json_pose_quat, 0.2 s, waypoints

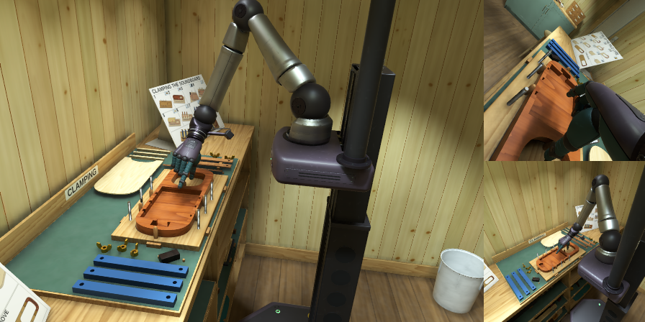R 427 24 92, 17 20 -96, 5 98 21, 72, tips 15 -12 123, 15 106 124, 6 43 74, -10 41 66, -21 40 59. Base. Camera 125 1067 647, 11 -91 -41, -99 -14 5
{"arm": {"position": [0.427, 0.024, 0.092], "rotation": [0.083, 0.034, 0.991, 0.104], "gripper": 0.072, "thumb": [0.015, -0.012, 0.123], "index": [0.015, 0.106, 0.124], "middle": [0.006, 0.043, 0.074], "ring": [-0.010, 0.041, 0.066], "little": [-0.021, 0.040, 0.059]}, "base": [0.000, 0.000, 0.000]}

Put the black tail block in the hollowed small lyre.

{"arm": {"position": [0.426, 0.029, 0.098], "gripper": 0.054, "thumb": [0.015, 0.002, 0.125], "index": [0.014, 0.091, 0.126], "middle": [0.006, 0.043, 0.075]}, "base": [-0.001, 0.000, 0.000]}
